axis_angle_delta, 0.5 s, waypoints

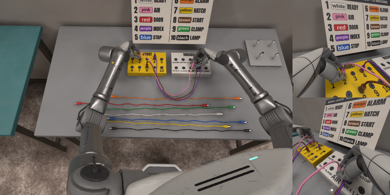R 727 -135 76, -19 55 -81, 95 32 0, 2, tips 16 37 135, 17 62 136, 7 49 67, -11 47 60. L 781 170 75, -1 -58 -81, -100 0 1, 1, tips 16 -38 135, 18 -62 136, 7 -49 67, -11 -47 60. Base. Camera 107 113 1040, 40 1 -92, 2 -100 0

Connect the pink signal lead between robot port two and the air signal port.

right position: 0.0 0.0 -0.8; rotation: 0.79 0.56 0.27 0.1; gripper: 0.0; thumb: 0.3 2.9 -1.2; index: 0.6 -2.9 -1.3; middle: 0.0 0.0 0.1; ring: 0.0 -0.1 0.0
left position: 0.0 0.0 -0.7; gripper: 0.0; thumb: 0.5 -2.3 -0.8; index: 0.3 2.2 -0.9; middle: 0.0 0.0 0.0; ring: 0.0 0.1 0.0
base: 0.0 0.0 0.0
